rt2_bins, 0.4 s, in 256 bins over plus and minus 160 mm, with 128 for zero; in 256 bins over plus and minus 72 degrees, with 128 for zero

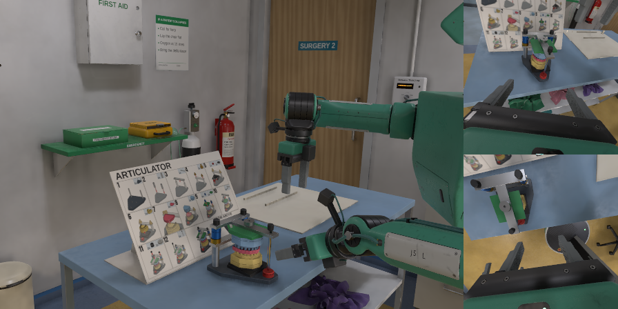R 483 -2 240, 1 0 -100, -57 -82 -1, 70. L 468 194 150, 50 -71 -50, -82 -57 -1, 107. Base. Camera 538 1056 540, 10 -97 -21, -99 -11 3

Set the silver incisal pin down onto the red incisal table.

0 94 91 140 129 128 128 92 128 128 128 128 128 128 8 128 128 128
